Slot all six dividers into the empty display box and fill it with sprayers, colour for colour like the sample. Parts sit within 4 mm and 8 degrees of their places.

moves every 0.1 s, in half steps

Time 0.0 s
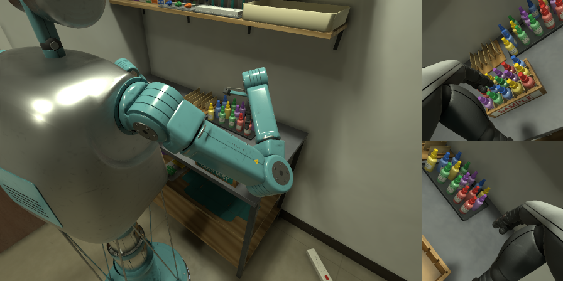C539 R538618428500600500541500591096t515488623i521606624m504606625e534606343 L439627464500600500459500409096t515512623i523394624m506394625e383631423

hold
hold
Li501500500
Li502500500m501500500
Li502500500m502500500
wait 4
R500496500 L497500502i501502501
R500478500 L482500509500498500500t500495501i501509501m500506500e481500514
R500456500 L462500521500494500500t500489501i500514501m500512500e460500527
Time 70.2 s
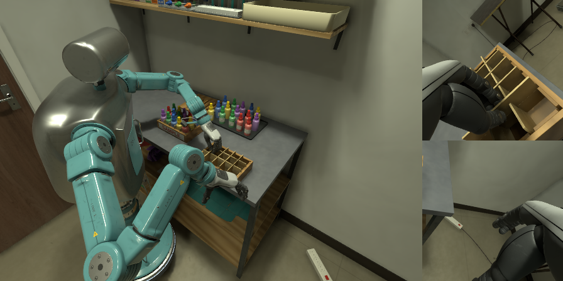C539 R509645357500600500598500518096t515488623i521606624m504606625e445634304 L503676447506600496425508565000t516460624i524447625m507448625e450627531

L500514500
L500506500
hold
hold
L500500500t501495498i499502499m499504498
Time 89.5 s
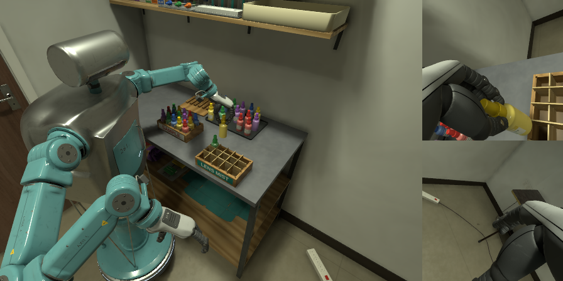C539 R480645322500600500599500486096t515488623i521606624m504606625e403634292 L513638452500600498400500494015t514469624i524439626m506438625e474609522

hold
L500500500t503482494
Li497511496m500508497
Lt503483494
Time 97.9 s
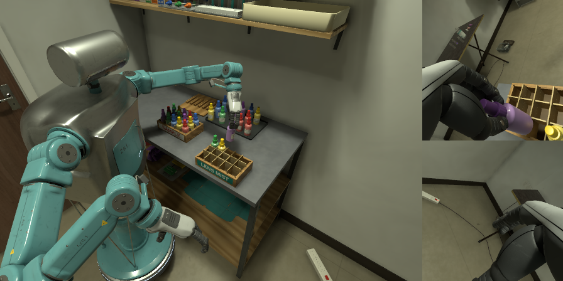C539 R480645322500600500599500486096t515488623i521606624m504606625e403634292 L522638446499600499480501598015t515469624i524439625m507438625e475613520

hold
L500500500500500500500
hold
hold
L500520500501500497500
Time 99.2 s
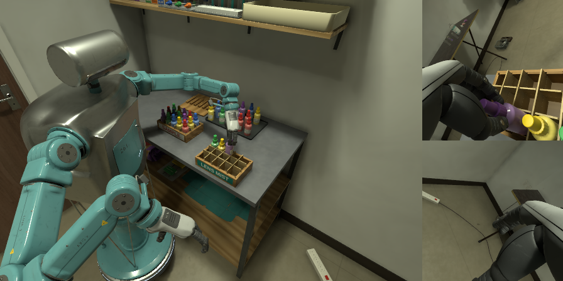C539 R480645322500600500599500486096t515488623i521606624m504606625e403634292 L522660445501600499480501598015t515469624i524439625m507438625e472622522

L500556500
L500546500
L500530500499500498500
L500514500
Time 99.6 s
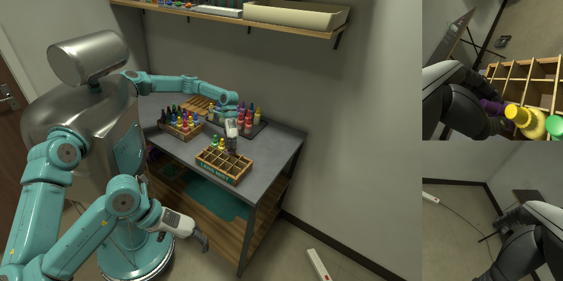C539 R480645323500600500599500486096t515488623i521606624m504606625e403634292 L522669445502600499480502598015t515469624i524439625m507438625e471627522

L500504500
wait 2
Lt502490497i499506498m500504498
L500498500t500501500i500501500m500501500
L500496500i500499500m500499500
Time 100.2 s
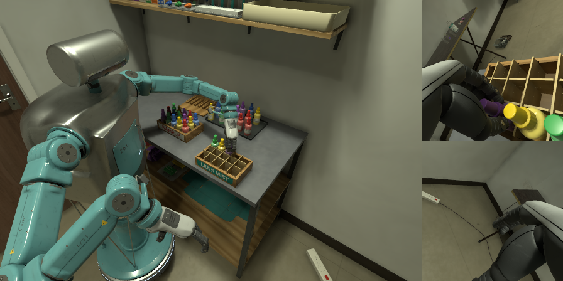C539 R480645322500600500599500486096t515488623i521606624m504606625e403634292 L522669445502600499480502598017t515470624i524438625m507438625e471627522

L500492500t500501500i500498500m500498500
L500474500t500501500i500497500m500497500
L501452502t500502500i500497500m500497500
L504436507500496500500t500503500m500497500e504466507
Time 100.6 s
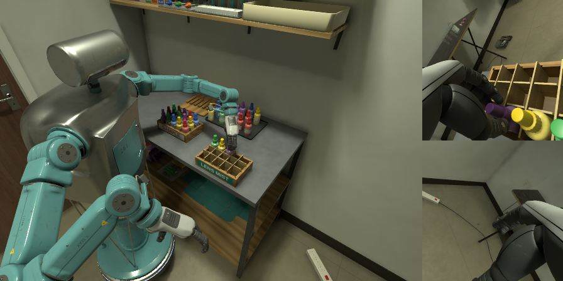C539 R480645323500600500599500486096t515488623i521606624m504606625e403634292 L522664446502600499480502598022t515472624i524435625m507435625e471625522

L510432520501490502500t500502500i500498500
L527446551501472502500
L544464579500452500500i499499500m500499500
L549482590500438500500
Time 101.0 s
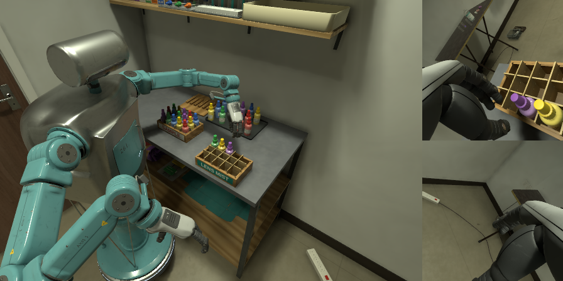C539 R480645322500600500599500486096t515488623i521606624m504606625e403634292 L527653455502600500461501592026t515474624i524433625m507433625e469618527

L548492585500432500500
L545498580501430502500i500499500
L543500577501430502500
L543500577500428500500
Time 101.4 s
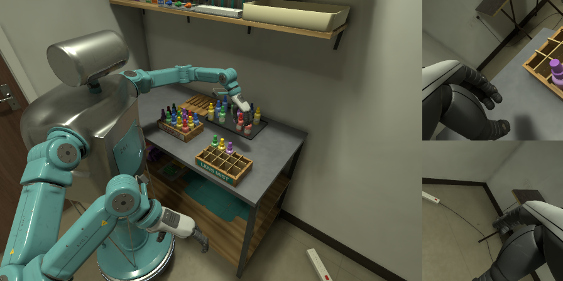C539 R480645322500600500599500486096t515488623i521606624m504606625e403634292 L536651473500600500422500562026t515474624i524432625m507432625e464616534

L543500577500428500500
L545502580500430500500e496490505
L548508585500432500500e502492499
L547520584500440500500e503496498
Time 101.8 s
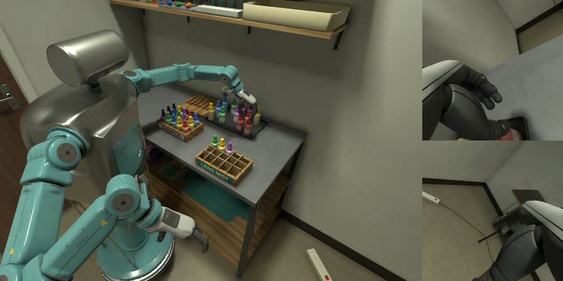C539 R480645322500600500599500486096t515488623i521606624m504606625e403634292 L546652490500600500401500516027t515474624i524432625m507432625e463615535

L542532575500452500500e506506494
L528532549500472500500
L511528521500488500500
L501516506
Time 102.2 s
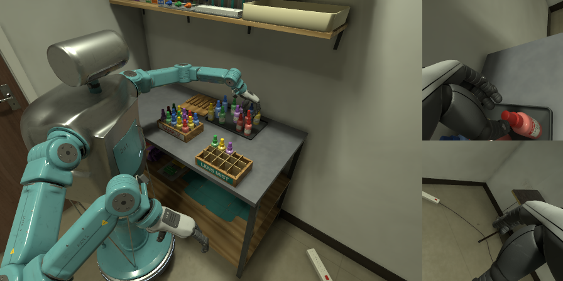C539 R480645323500600500599500486096t515488623i521606624m504606625e403634292 L552658501500600500400500492027t515474624i524432625m507432625e463616534

L500506500
hold
hold
hold
L501528497
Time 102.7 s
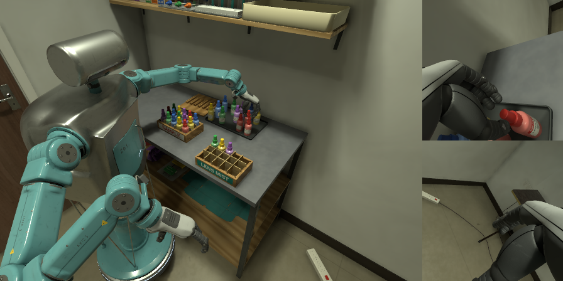C539 R480645322500600500599500486096t515488623i521606624m504606625e403634292 L552659501500600500400500492027t515474624i524432625m507432625e463617534

L501556497
L500560500
L500542500
L498522501
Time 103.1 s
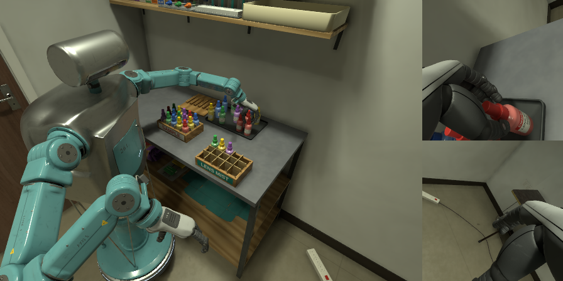C539 R480645323500600500599500486096t515488623i521606624m504606625e403634292 L552670501500600500400500492027t515474624i524432625m507432625e463621534

hold
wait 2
L500500500t501496500i500505500m500505500
L502502499
Lt500496500i500505500m500505500
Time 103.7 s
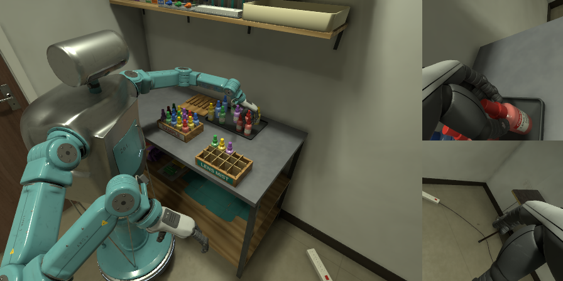C539 R480645323500600500599500486096t515488623i521606624m504606625e403634292 L552670501500600500400500492021t515471624i524435626m507436625e463621534

Lt500497500i500505500m500505500
Lt500497499i500502499m500502499
Lt501488497i499505498m499505498
Lt502480493i498508497m499508496
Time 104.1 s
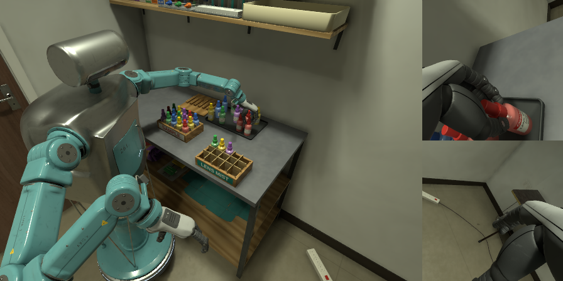C539 R480645322500600500599500486096t515488623i521606624m504606625e403634292 L552671501500600500400500492017t515470624i524438625m506438625e463621534

L500496500t502479493i498509497m499509496
L498476501t502479493i498511497m500510496
L500450500
L497416492t502480493
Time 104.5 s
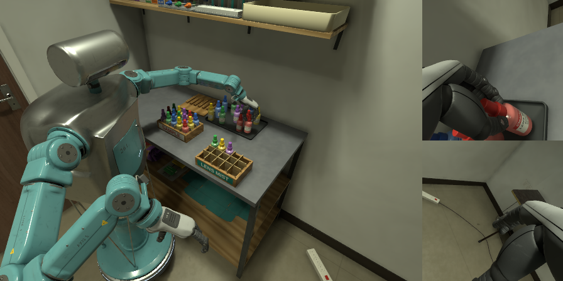C539 R480645323500600500599500486096t515488623i521606624m504606625e403634292 L552664501500600500400500492016t515468624i523438625m507438625e463620534

L494390478
L483388454e514456492
L474402431
L466428408
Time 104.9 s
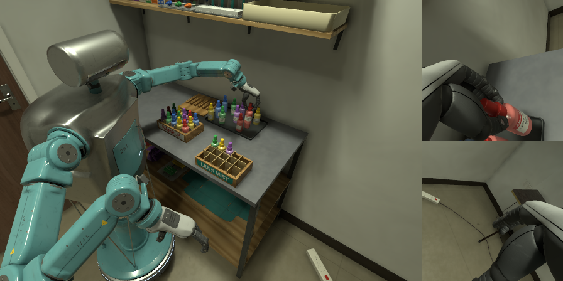C539 R480645323500600500599500486096t515488623i521606624m504606625e403635292 L548642490500600500400500492016t515468624i523438626m507438625e466612532

L459450389502498499500
L456472379
L455486378
L455498375e538494439
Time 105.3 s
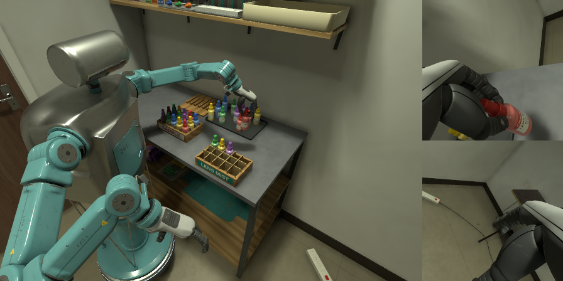C539 R480645322500600500599500486096t515488623i521606624m504606625e403634292 L539637465501600501400501491016t515468624i523438626m507438625e473610523

L455502378e538492429
L458502387e534494430
L463502403497498499500e529498433
L474504431
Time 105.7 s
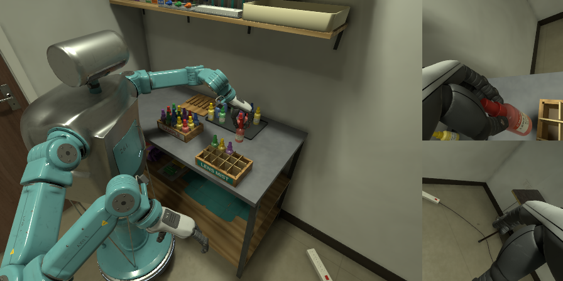C539 R480645322500600500599500486096t515488623i521606624m504606625e403634292 L531637442501600500400501490016t515468624i523438626m507438625e481608508

L485504460
L495502484
hold
hold
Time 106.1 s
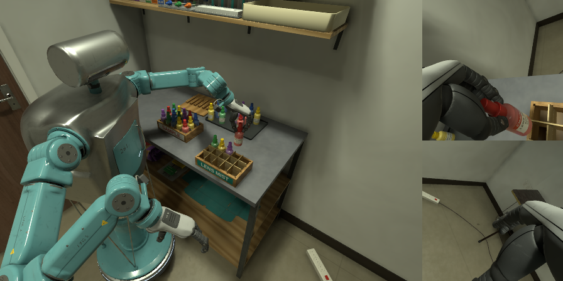C539 R480645323500600500599500486096t515488623i521606624m504606625e403634292 L530638439501600500400501490016t515468624i523438626m507438625e482609504

L500520500
L500542500
L500562500499500498500t502481493i499511496
L500568500
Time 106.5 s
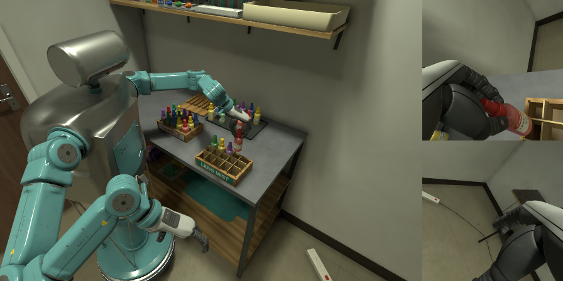C539 R480645322500600500599500486096t515488623i521606624m504606625e403634292 L530647439502600499401502490015t515468624i524438625m507438625e482613505

L498562501
L500548500
L500544500e496514505
L500546500
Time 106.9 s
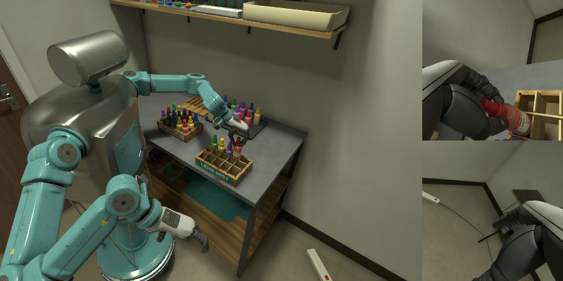C539 R480645322500600500599500486096t515488623i521606624m504606625e403634292 L530658439502600499401502490015t515468624i524438625m507438625e481619506

L500552500
L500554500
L500544500
L500528500
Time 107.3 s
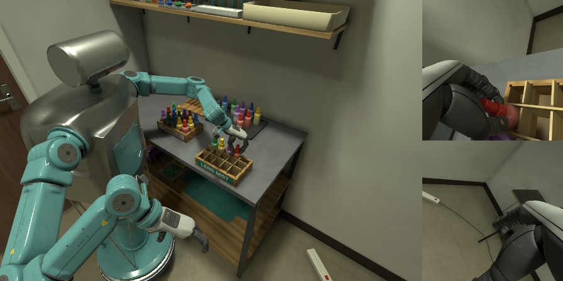C539 R480645323500600500599500486096t515488623i521606624m504606625e403634292 L530668439502600499401502490015t515468624i524438625m507438625e480623506

L499512498
hold
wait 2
Lt501490497i499505498m499505498
L500498500t501500500i500501500m500501500
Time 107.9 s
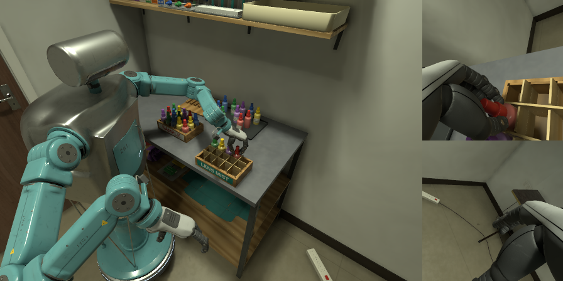C539 R480645323500600500599500486096t515488623i521606624m504606625e403634292 L530669439502600499401502490016t515469624i524438625m507438625e480624506

L500496500t500501500i500499500m500499500
L501492502t500501500i500498500m500498500
L500474500t500501500i500498500m500497500
L499454503t500502500i500497500m500497500
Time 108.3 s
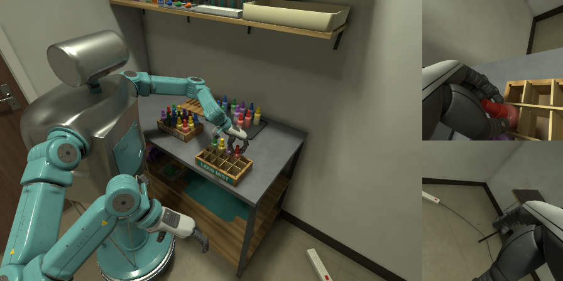C539 R480645323500600500599500486096t515488623i521606624m504606625e403634292 L530667439502600499401502490020t515471624i525436625m506436625e480623506

L503438508t500503500m500497500
L506434522t500502500i500497500e501462516
L519446557i499498500m500498500e489464540
L530464590501498502500t500501500
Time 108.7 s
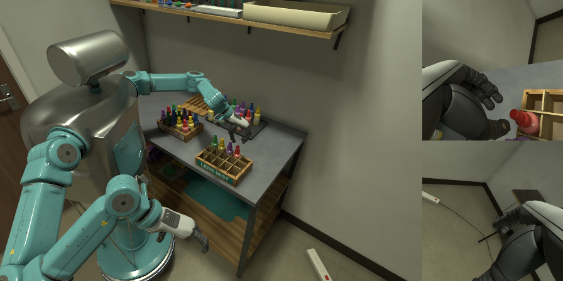C539 R480645322500600500599500486096t515488623i521606624m504606625e403634292 L531654444502600499401502490026t515473624i524433625m506433625e479617511

L537480613501496502500
L540492621500496500500
L539498624500496500500
L539500624500496500500e460494558
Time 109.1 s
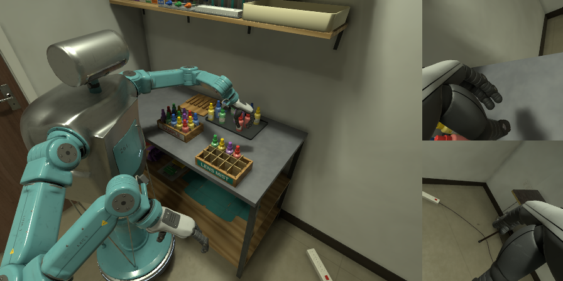C539 R480645322500600500599500486096t515488623i521606624m504606625e403634292 L539651469501600499401501488027t515474624i524432625m507432625e471615525

L541500623500496500500e462490549
L541500623501494502500e468492539
L541500623e471494532
L541500623500496500500e476494526
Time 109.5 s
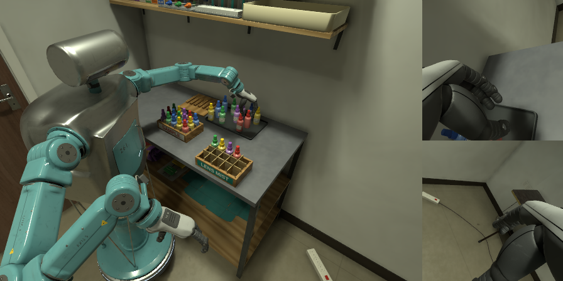C539 R480645322500600500599500486096t515488623i521606624m504606625e403634292 L547652495500600500401500484027t515474624i524432625m507432625e464614534

L541500623502494499500
L538502622
L538504622500496500500
L539508620500496500500
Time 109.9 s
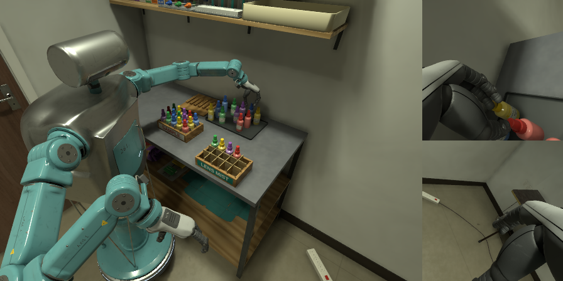C539 R480645322500600500599500486096t515488623i521606624m504606625e403635292 L555652521500600499402500481027t515474624i524432625m507432625e462613536

L535520605
L528530584502498499500
L517534553
L508528524
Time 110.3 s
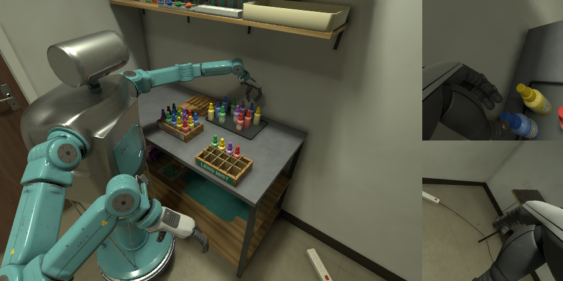C539 R480645323500600500599500486096t515488623i521606624m504606625e403635292 L561657539500600499402500480027t515474624i524432625m507432625e465615533

hold
L502504499
hold
hold
